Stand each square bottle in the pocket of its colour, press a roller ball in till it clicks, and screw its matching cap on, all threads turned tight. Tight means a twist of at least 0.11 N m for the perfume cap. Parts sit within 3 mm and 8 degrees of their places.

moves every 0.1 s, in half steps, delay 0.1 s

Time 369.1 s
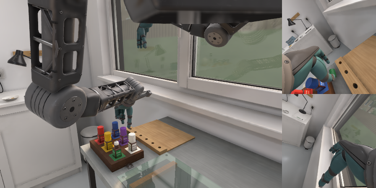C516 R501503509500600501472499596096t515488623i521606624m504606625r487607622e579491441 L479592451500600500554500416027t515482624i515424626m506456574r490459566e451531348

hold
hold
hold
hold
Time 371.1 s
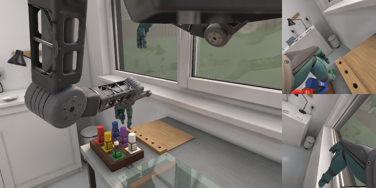C516 R501503509500600501472499596096t515488623i521606624m504606625r487607622e579491441 L479592451500600500554500416027t515482624i515424626m506456574r490459566e451531348

hold
hold
hold
hold
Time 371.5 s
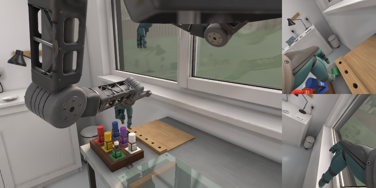C516 R501503509500600501472499596096t515488623i521606624m504606625r487607622e579491441 L479592451500600500554500416027t515482624i515424626m506456574r490459566e451531348

hold
hold
hold
hold
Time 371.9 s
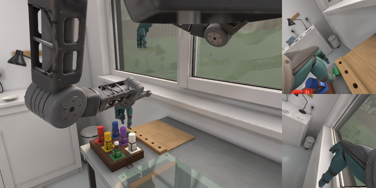C516 R501503509500600501472499596096t515488623i521606624m504606625r487607622e579491441 L479592451500600500554500416027t515482624i515424626m506456574r490459566e451531348

hold
hold
hold
hold
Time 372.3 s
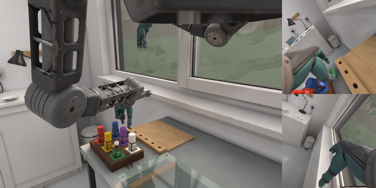C516 R501503509500600501472499596096t515488623i521606624m504606625r487607622e579491441 L479592451500600500554500416027t515482624i515424626m506456574r490459566e451531348

hold
hold
hold
hold
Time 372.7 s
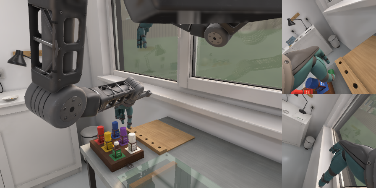C516 R501503509500600501472499596096t515488623i521606624m504606625r487607622e579491441 L479592451500600500554500416027t515482624i515424626m506456574r490459566e451531348

hold
hold
hold
hold
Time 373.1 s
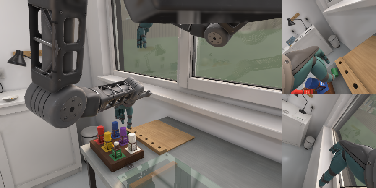C516 R501503509500600501472499596096t515488623i521606624m504606625r487607622e579491441 L479592451500600500554500416027t515482624i515424626m506456574r490459566e451531348

hold
hold
hold
hold
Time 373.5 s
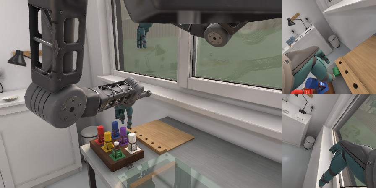C516 R501503509500600501472499596096t515488623i521606624m504606625r487607622e579491441 L479592451500600500554500416027t515482624i515424626m506456574r490459566e451531348

hold
hold
hold
hold
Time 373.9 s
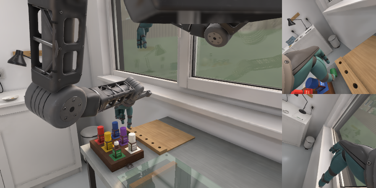C516 R501503509500600501472499596096t515488623i521606624m504606625r487607622e579491441 L479592451500600500554500416027t515482624i515424626m506456574r490459566e451531348

hold
hold
hold
hold
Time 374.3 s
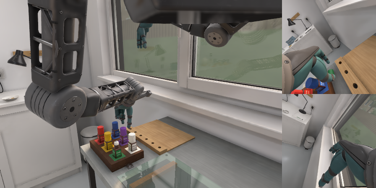C516 R501503509500600501472499596096t515488623i521606624m504606625r487607622e579491441 L479592451500600500554500416027t515482624i515424626m506456574r490459566e451531348

hold
hold
hold
hold
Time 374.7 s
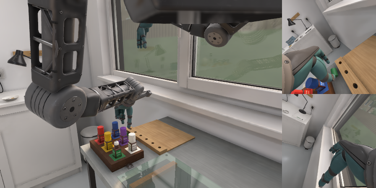C516 R501503509500600501472499596096t515488623i521606624m504606625r487607622e579491441 L479592451500600500554500416027t515482624i515424626m506456574r490459566e451531348

hold
hold
hold
hold
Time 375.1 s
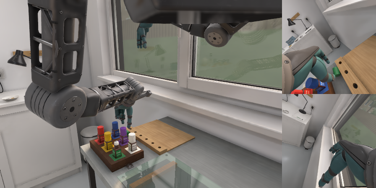C516 R501503509500600501472499596096t515488623i521606624m504606625r487607622e579491441 L479592451500600500554500416027t515482624i515424626m506456574r490459566e451531348

hold
hold
hold
hold
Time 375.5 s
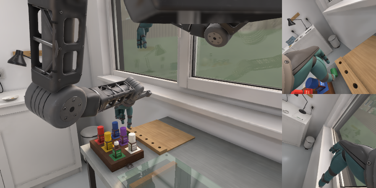C516 R501503509500600501472499596096t515488623i521606624m504606625r487607622e579491441 L479592451500600500554500416027t515482624i515424626m506456574r490459566e451531348

hold
hold
hold
hold
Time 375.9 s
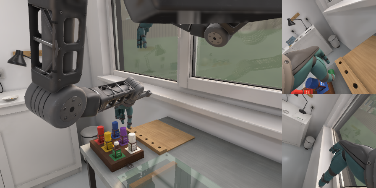C516 R501503509500600501472499596096t515488623i521606624m504606625r487607622e579491441 L479592451500600500554500416027t515482624i515424626m506456574r490459566e451531348

hold
hold
hold
hold
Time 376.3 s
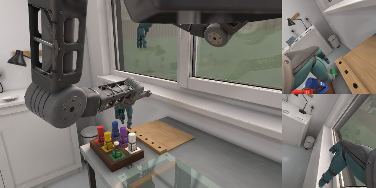C516 R501503509500600501472499596096t515488623i521606624m504606625r487607622e579491441 L479592451500600500554500416027t515482624i515424626m506456574r490459566e451531348

hold
hold
hold
hold
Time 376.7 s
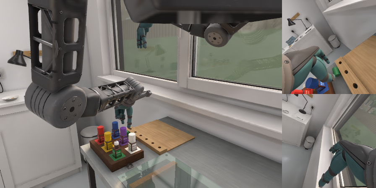C516 R501503509500600501472499596096t515488623i521606624m504606625r487607622e579491441 L479592451500600500554500416027t515482624i515424626m506456574r490459566e451531348

hold
hold
hold
hold
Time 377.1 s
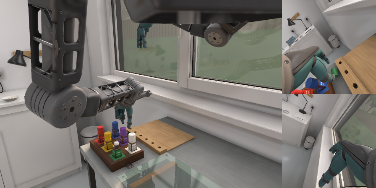C516 R501503509500600501472499596096t515488623i521606624m504606625r487607622e579491441 L479592451500600500554500416027t515482624i515424626m506456574r490459566e451531348

hold
hold
hold
hold
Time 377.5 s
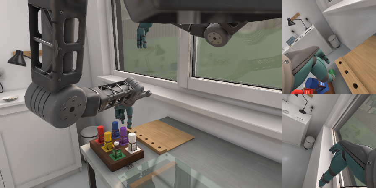C516 R501503509500600501472499596096t515488623i521606624m504606625r487607622e579491441 L479592451500600500554500416027t515482624i515424626m506456574r490459566e451531348

hold
hold
hold
hold
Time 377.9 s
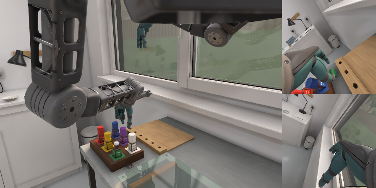C516 R501503509500600501472499596096t515488623i521606624m504606625r487607622e579491441 L479592451500600500554500416027t515482624i515424626m506456574r490459566e451531348

hold
hold
hold
hold
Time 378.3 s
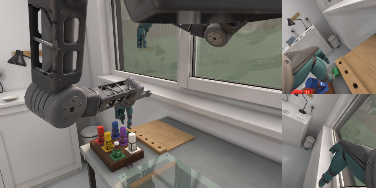C516 R501503509500600501472499596096t515488623i521606624m504606625r487607622e579491441 L479592451500600500554500416027t515482624i515424626m506456574r490459566e451531348

hold
hold
hold
hold
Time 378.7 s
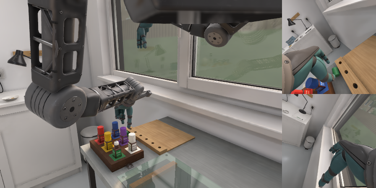C516 R501503509500600501472499596096t515488623i521606624m504606625r487607622e579491441 L479592451500600500554500416027t515482624i515424626m506456574r490459566e451531348

hold
hold
hold
hold
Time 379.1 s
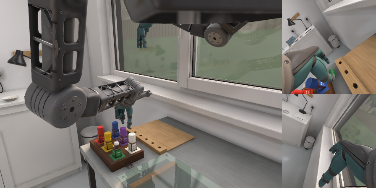C516 R501503509500600501472499596096t515488623i521606624m504606625r487607622e579491441 L479592451500600500554500416027t515482624i515424626m506456574r490459566e451531348

hold
hold
hold
hold
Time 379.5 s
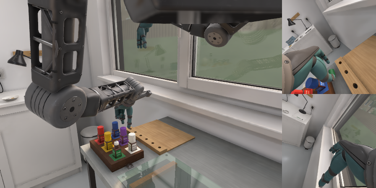C516 R501503509500600501472499596096t515488623i521606624m504606625r487607622e579491441 L479592451500600500554500416027t515482624i515424626m506456574r490459566e451531348

hold
hold
hold
hold
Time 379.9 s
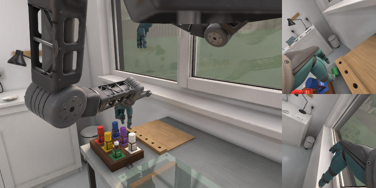C516 R501503509500600501472499596096t515488623i521606624m504606625r487607622e579491441 L479592451500600500554500416027t515482624i515424626m506456574r490459566e451531348

hold
hold
hold
hold
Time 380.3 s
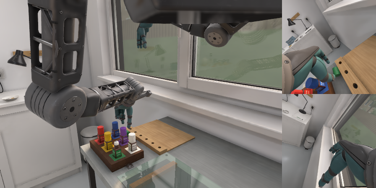C516 R501503509500600501472499596096t515488623i521606624m504606625r487607622e579491441 L479592451500600500554500416027t515482624i515424626m506456574r490459566e451531348

hold
hold
hold
hold
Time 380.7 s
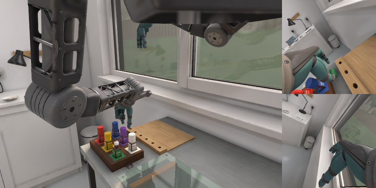C516 R501503509500600501472499596096t515488623i521606624m504606625r487607622e579491441 L479592451500600500554500416027t515482624i515424626m506456574r490459566e451531348

hold
hold
hold
hold
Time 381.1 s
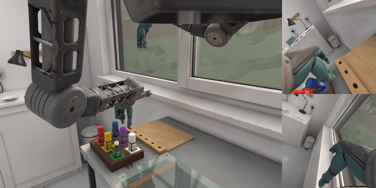C516 R501503509500600501472499596096t515488623i521606624m504606625r487607622e579491441 L479592451500600500554500416027t515482624i515424626m506456574r490459566e451531348

hold
hold
hold
hold
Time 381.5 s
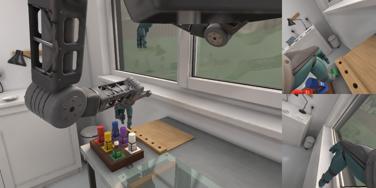C516 R501503509500600501472499596096t515488623i521606624m504606625r487607622e579491441 L479592451500600500554500416027t515482624i515424626m506456574r490459566e451531348

hold
hold
hold
hold
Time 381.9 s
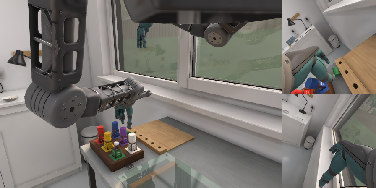C516 R501503509500600501472499596096t515488623i521606624m504606625r487607622e579491441 L479592451500600500554500416027t515482624i515424626m506456574r490459566e451531348

hold
hold
hold
hold
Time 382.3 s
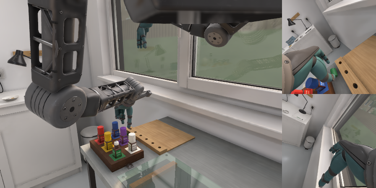C516 R501503509500600501472499596096t515488623i521606624m504606625r487607622e579491441 L479592451500600500554500416027t515482624i515424626m506456574r490459566e451531348

hold
hold
hold
hold
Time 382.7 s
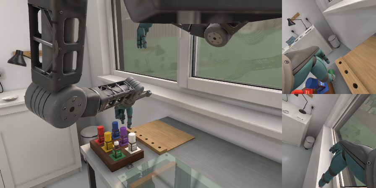C516 R501503509500600501472499596096t515488623i521606624m504606625r487607622e579491441 L479592451500600500554500416027t515482624i515424626m506456574r490459566e451531348

hold
hold
hold
hold
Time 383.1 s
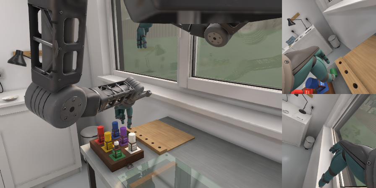C516 R501503509500600501472499596096t515488623i521606624m504606625r487607622e579491441 L479592451500600500554500416027t515482624i515424626m506456574r490459566e451531348

hold
hold
hold
hold
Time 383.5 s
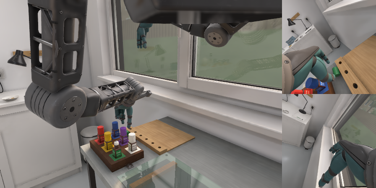C516 R501503509500600501472499596096t515488623i521606624m504606625r487607622e579491441 L479592451500600500554500416027t515482624i515424626m506456574r490459566e451531348

hold
L502512501
L502524501500502500500
L502538501500504500500
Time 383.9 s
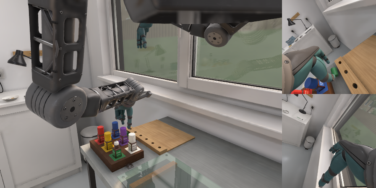C516 R501503509500600501472499596096t515488623i521606624m504606625r487607622e579491441 L480595451500600500554500416027t515482624i515424626m506456574r490459566e452531348

L500546500
L500542500
L500528500
L500514500
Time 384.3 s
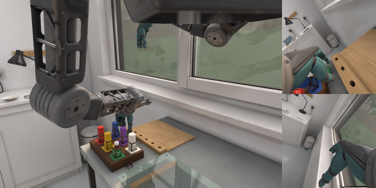C516 R501503509500600501472499596096t515488623i521606624m504606625r487607622e579491441 L480603451500600500553500415027t515482624i515424626m506456574r490459566e454531349

hold
hold
hold
hold
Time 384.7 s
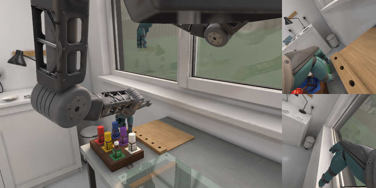C516 R501503509500600501472499596096t515488623i521606624m504606625r487607622e579491441 L480603451500600500553500415027t515482624i515424626m506456574r490459566e454531349

hold
hold
hold
hold
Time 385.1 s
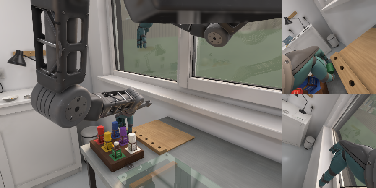C516 R501503509500600501472499596096t515488623i521606624m504606625r487607622e579491441 L480603451500600500553500415027t515482624i515424626m506456574r490459566e454531349

hold
hold
hold
hold
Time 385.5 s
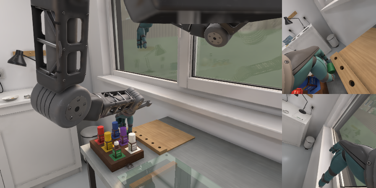C516 R501503509500600501472499596096t515488623i521606624m504606625r487607622e579491441 L480603451500600500553500415027t515482624i515424626m506456574r490459566e454531349

hold
hold
hold
hold
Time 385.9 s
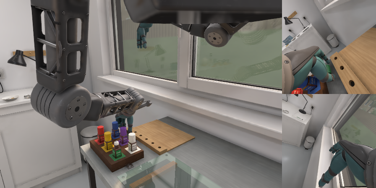C516 R501503509500600501472499596096t515488623i521606624m504606625r487607622e579491441 L480603451500600500553500415027t515482624i515424626m506456574r490459566e454531349

hold
hold
hold
hold
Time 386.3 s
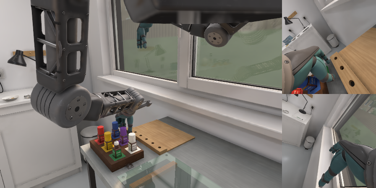C516 R501503509500600501472499596096t515488623i521606624m504606625r487607622e579491441 L480603451500600500553500415027t515482624i515424626m506456574r490459566e454531349

hold
hold
hold
hold
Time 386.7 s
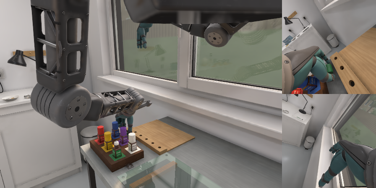C516 R501503509500600501472499596096t515488623i521606624m504606625r487607622e579491441 L480603451500600500553500415027t515482624i515424626m506456574r490459566e454531349

hold
hold
hold
hold
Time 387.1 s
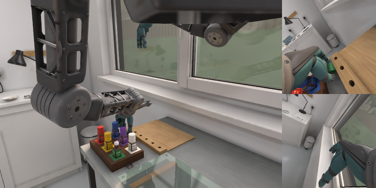C516 R501503509500600501472499596096t515488623i521606624m504606625r487607622e579491441 L480603451500600500553500415027t515482624i515424626m506456574r490459566e454531349

hold
hold
hold
hold
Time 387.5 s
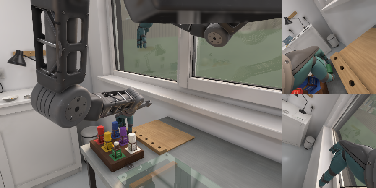C516 R501503509500600501472499596096t515488623i521606624m504606625r487607622e579491441 L480603451500600500553500415027t515482624i515424626m506456574r490459566e454531349

hold
hold
hold
hold
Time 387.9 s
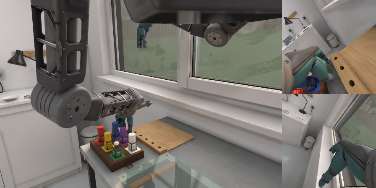C516 R501503509500600501472499596096t515488623i521606624m504606625r487607622e579491441 L480603451500600500553500415027t515482624i515424626m506456574r490459566e454531349

hold
hold
hold
hold
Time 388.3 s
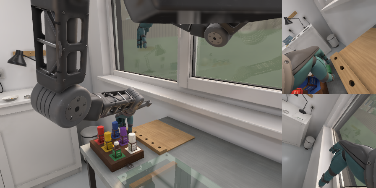C516 R501503509500600501472499596096t515488623i521606624m504606625r487607622e579491441 L480603451500600500553500415027t515482624i515424626m506456574r490459566e454531349

hold
hold
hold
hold
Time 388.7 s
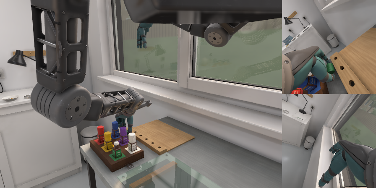C516 R501503509500600501472499596096t515488623i521606624m504606625r487607622e579491441 L480603451500600500553500415027t515482624i515424626m506456574r490459566e454531349

hold
hold
hold
hold
